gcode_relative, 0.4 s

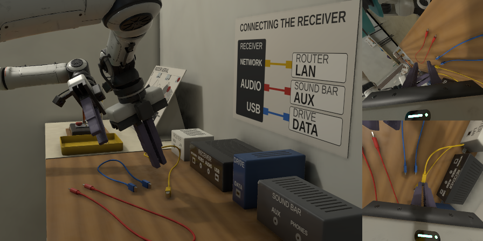R 566 -9 79, 37 -2 -93, 93 -5 37, 7. L 476 122 130, -15 -82 -56, 59 38 -71, 30. Camera 80 -775 338, 58 80 -18, 81 -58 0

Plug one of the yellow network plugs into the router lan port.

T1 G91 G1 X-19.3 Y62.2 Z1.2 A-0.6 B-14.7 C22.9 S0.2
T2 G91 G1 X17.0 Y11.7 Z-8.8
